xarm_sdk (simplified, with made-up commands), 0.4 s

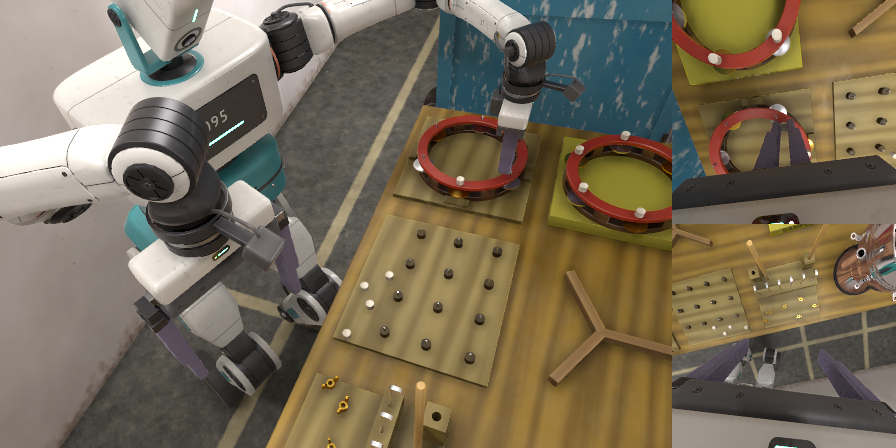R 470 -200 318, 0 0 -100, 0 -100 0, 128. L 453 417 84, 0 -1 -100, 37 -93 1, 14. Base. Camera 782 -298 820, -50 41 -76, 72 69 -11
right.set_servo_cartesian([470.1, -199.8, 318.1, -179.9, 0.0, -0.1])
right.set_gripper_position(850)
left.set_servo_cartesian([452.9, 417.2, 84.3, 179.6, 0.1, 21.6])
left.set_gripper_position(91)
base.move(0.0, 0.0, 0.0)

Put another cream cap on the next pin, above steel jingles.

right.set_servo_cartesian([470.0, -200.0, 318.1, -180.0, 0.0, -0.1])
left.set_servo_cartesian([459.4, 433.8, 74.0, 179.8, -0.3, 21.6])
left.set_gripper_position(1)
